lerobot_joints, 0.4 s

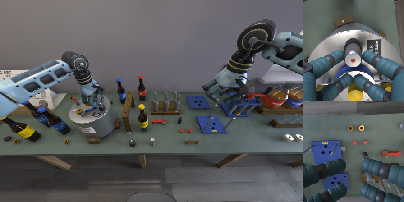R joints 118 61 -98 107 -72 101 139, 436 -260 1071, 0 0 -100, 2 100 0, 16, tips 18 -16 109, 19 17 109, -19 16 109, -19 -16 109. L joints 91 53 -86 87 -89 95 -163, 527 288 965, 0 0 -100, -95 30 0, 23, tips 18 19 131, 19 -20 131, -19 -9 128, -19 8 128. Torso joints 667. Base. Head 0 45. Camera 135 0 1369, 70 0 -71, 0 -100 0
{"right_j1.pos": 117.7, "right_j2.pos": 60.7, "right_j3.pos": -98.1, "right_j4.pos": 107.3, "right_j5.pos": -72.1, "right_j6.pos": 101.0, "right_j7.pos": 138.9, "right_grip.pos": 15, "right_thumb_x.pos": 18.5, "right_thumb_y.pos": -16.0, "right_thumb_z.pos": 109.2, "right_index_x.pos": 18.6, "right_index_y.pos": 16.7, "right_index_z.pos": 108.7, "right_middle_x.pos": -18.6, "right_middle_y.pos": 16.4, "right_middle_z.pos": 108.9, "right_ring_x.pos": -18.6, "right_ring_y.pos": -16.3, "right_ring_z.pos": 108.8, "left_j1.pos": 91.3, "left_j2.pos": 52.5, "left_j3.pos": -86.4, "left_j4.pos": 87.0, "left_j5.pos": -89.5, "left_j6.pos": 94.8, "left_j7.pos": -163.1, "left_grip.pos": 20, "left_thumb_x.pos": 18.4, "left_thumb_y.pos": 19.1, "left_thumb_z.pos": 130.9, "left_index_x.pos": 18.6, "left_index_y.pos": -19.8, "left_index_z.pos": 131.3, "left_middle_x.pos": -18.6, "left_middle_y.pos": -8.5, "left_middle_z.pos": 127.7, "left_ring_x.pos": -18.6, "left_ring_y.pos": 7.9, "left_ring_z.pos": 127.6, "t1.pos": 666.9, "forward.pos": 0.0, "left.pos": 0.0, "turn_left.pos": 0.0, "pan.pos": -0.1, "tilt.pos": 45.0}

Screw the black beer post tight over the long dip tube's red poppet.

{"right_j1.pos": 117.7, "right_j2.pos": 60.6, "right_j3.pos": -98.2, "right_j4.pos": 107.3, "right_j5.pos": -72.1, "right_j6.pos": 101.0, "right_j7.pos": 138.8, "right_grip.pos": 15, "right_thumb_x.pos": 18.5, "right_thumb_y.pos": -15.9, "right_thumb_z.pos": 109.5, "right_index_x.pos": 18.6, "right_index_y.pos": 16.6, "right_index_z.pos": 108.9, "right_middle_x.pos": -18.6, "right_middle_y.pos": 16.5, "right_middle_z.pos": 108.8, "right_ring_x.pos": -18.6, "right_ring_y.pos": -15.9, "right_ring_z.pos": 108.1, "left_j1.pos": 90.5, "left_j2.pos": 54.9, "left_j3.pos": -85.3, "left_j4.pos": 91.7, "left_j5.pos": -89.7, "left_j6.pos": 95.1, "left_j7.pos": -112.5, "left_grip.pos": 26, "left_thumb_x.pos": 18.4, "left_thumb_y.pos": 23.5, "left_thumb_z.pos": 130.9, "left_index_x.pos": 18.6, "left_index_y.pos": -22.4, "left_index_z.pos": 131.2, "left_middle_x.pos": -18.6, "left_middle_y.pos": -20.6, "left_middle_z.pos": 130.9, "left_ring_x.pos": -18.6, "left_ring_y.pos": 21.5, "left_ring_z.pos": 131.0, "t1.pos": 666.9, "forward.pos": 0.1, "left.pos": 0.3, "turn_left.pos": 0.0, "pan.pos": -0.1, "tilt.pos": 45.0}
